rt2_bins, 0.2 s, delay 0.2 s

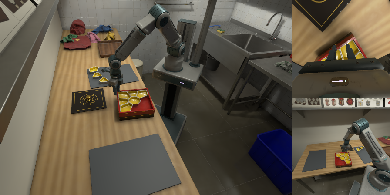R 518 -237 102, 0 0 -100, -99 -11 0, 31. Base. Camera 1237 287 802, -71 -30 -64, -44 90 6

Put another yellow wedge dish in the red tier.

0 108 93 128 128 129 148 212 128 128 128
